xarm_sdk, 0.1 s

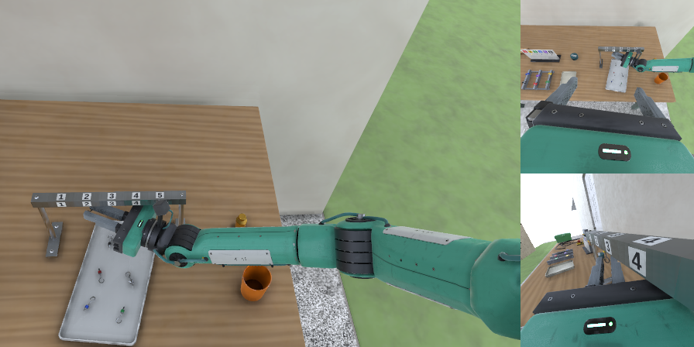R 776 -242 118, 96 27 9, 27 -96 0, 14. L 566 88 458, 49 -60 -63, -83 -54 -14, 110. Camera 327 65 902, 21 -61 -77, -85 -50 16
right.set_servo_cartesian([776.2, -242.4, 117.8, 3.3, -85.1, -167.8])
right.set_gripper_position(108)
left.set_servo_cartesian([566.0, 88.0, 458.1, -167.8, -49.8, -66.3])
left.set_gripper_position(850)

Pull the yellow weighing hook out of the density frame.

right.set_servo_cartesian([776.1, -242.8, 117.1, 3.1, -85.1, -167.6])
left.set_servo_cartesian([566.0, 87.6, 458.4, -167.7, -49.8, -66.4])
